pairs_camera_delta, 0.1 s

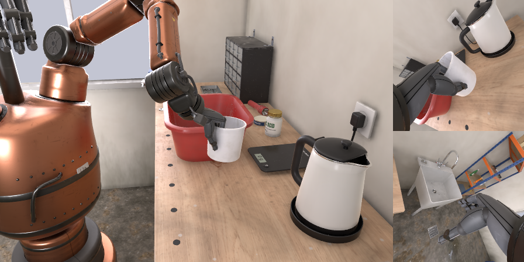R -236 -123 394, 1 90 43, 61 33 -72, 81, tips 13 -10 103, 18 89 104, 3 90 105, -11 90 102. L 47 36 737, 10 90 43, -76 35 -55, 0, tips 15 -36 104, 18 -46 106, 5 -44 104, -10 -48 101. Camera 563, -1 -90 -43

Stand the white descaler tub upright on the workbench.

R: position x=+0 y=+0 z=+0 | L: position x=+3 y=+38 z=-40 rotation rx=+3.6 ry=+7.8 rz=+1.0 thumb thumb_x=+3 thumb_y=-33 thumb_z=-21 index index_x=-3 index_y=+23 index_z=-12 middle middle_x=-1 middle_y=+9 middle_z=-5 ring ring_x=+0 ring_y=+2 ring_z=-1
